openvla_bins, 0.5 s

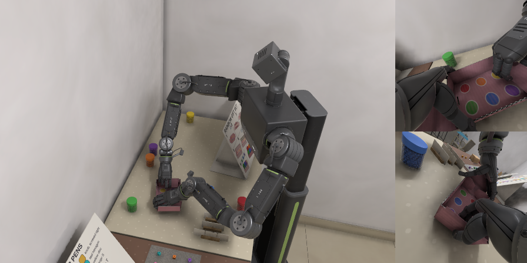R -142 257 1867, -6 80 59, 6 59 -80, 11, tips 13 25 104, 19 48 103, 5 49 101, -8 36 55, -18 33 49. L -123 314 1754, -9 55 83, 99 -6 15, 81, tips 13 31 89, 19 -112 89, 4 -111 91, -11 -111 88, -26 -105 70. Base. Camera 1335, 6 -81 -59

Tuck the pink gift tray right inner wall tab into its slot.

128 125 128 127 130 129 0 129 134 123 128 125 128 128 126 128 128 130 128 128 128 125 128 128 128 128 128 128 255 128 128 128 127 129 128 128 128 128 128 128 128 128 128 128 128 128 128
